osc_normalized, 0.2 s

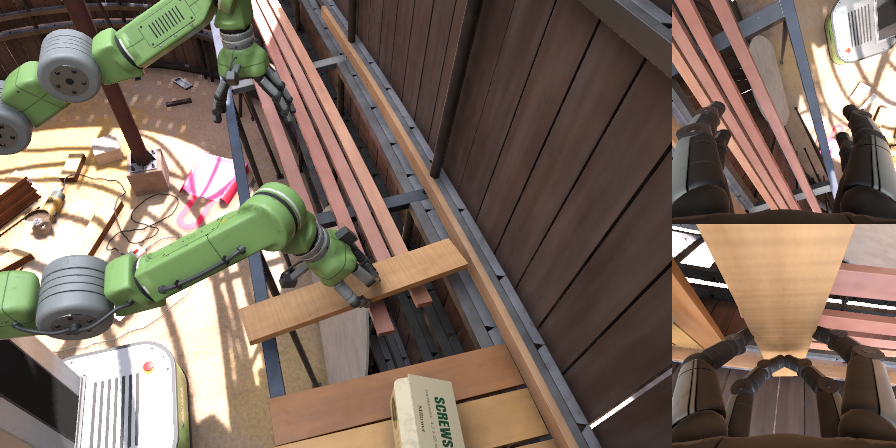R 752 -195 1068, 56 -1 -83, -14 99 -10, 62, tips 18 -40 146, 18 39 146, -18 5 145, -18 -5 145. L 623 191 1157, 4 -10 -99, -94 34 -8, 126, tips 18 74 147, 18 -74 147, -18 -74 147, -18 74 147. Camera 597 -619 1786, 15 60 -78, 97 -24 0

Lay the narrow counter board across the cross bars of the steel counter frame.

[0.026, -0.272, -0.011, -0.142, -0.005, -0.128, 0.25, 0.000, 0.000, 0.000, 0.000, 0.000, 0.000, 0.000, 0.000, 0.000, 0.000, 0.000, 0.000, 0.000, 0.000, 0.000, 0.000, 0.000, 0.000, -1.00, 0.000, 0.000, 0.000, 0.000, 0.000, 0.000, 0.000, 0.000, 0.000, 0.000, 0.000, 0.000]
